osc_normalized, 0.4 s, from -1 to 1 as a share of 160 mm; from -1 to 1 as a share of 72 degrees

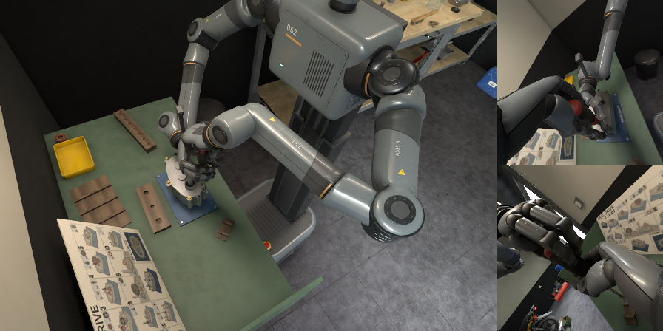R 418 -6 1089, -49 87 1, 87 49 -1, 4, tips 17 37 123, 24 57 125, 6 57 125, -14 57 121. L 432 -30 1140, -1 1 -100, -25 97 1, 30, tips 17 -24 124, 26 -71 125, 6 -69 125, -13 -40 60. Base. Camera 698 392 1807, -42 -39 -82, -77 63 10

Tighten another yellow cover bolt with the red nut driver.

[0.000, 0.000, 0.000, 0.000, 0.000, 0.000, 0.93, 0.000, 0.000, 0.000, 0.000, 0.000, 0.000, 0.000, 0.000, 0.000, 0.000, 0.000, 0.000, 0.003, -0.001, 0.000, 0.000, -0.003, 0.650, 0.13, 0.000, 0.019, 0.000, 0.003, -0.010, 0.000, 0.000, -0.026, 0.001, 0.001, 0.000, 0.037, 0.000, 0.000, 0.000]
